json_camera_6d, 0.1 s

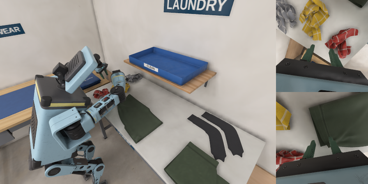R -161 18 1287, 12 84 53, 60 37 -71, 45. L -337 -165 1381, 26 68 68, -52 70 -50, 49. Base. Camera 860, -6 -80 -59
{"right": {"position": [-0.161, 0.018, 1.287], "rotation": [0.794, -0.400, 0.458, 0.597, 0.369, -0.712], "gripper": 0.045}, "left": {"position": [-0.337, -0.165, 1.381], "rotation": [0.818, 0.223, -0.531, -0.515, 0.695, -0.501], "gripper": 0.049}, "base": [0.000, 0.000, 0.000]}

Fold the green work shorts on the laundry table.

{"right": {"position": [-0.152, 0.055, 1.311], "rotation": [0.794, -0.398, 0.460, 0.600, 0.390, -0.699], "gripper": 0.045}, "left": {"position": [-0.336, -0.164, 1.381], "rotation": [0.818, 0.224, -0.530, -0.516, 0.695, -0.501], "gripper": 0.049}, "base": [0.000, 0.000, 0.000]}
